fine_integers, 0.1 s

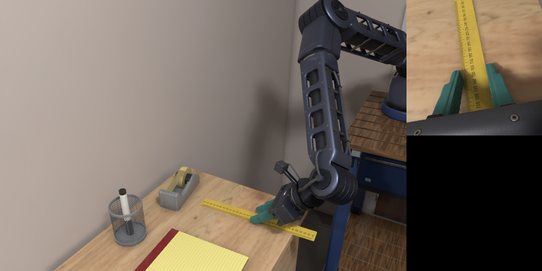R 390 764 835, 75 6 -66, 8 -100 0, 33. Camera 98 1425 1451, 50 -73 -47, -84 -55 -4
39018,76358,83544,-28316,-1204,-12726,3280

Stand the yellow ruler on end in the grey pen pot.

39081,76320,85220,-28288,-1176,-12695,0
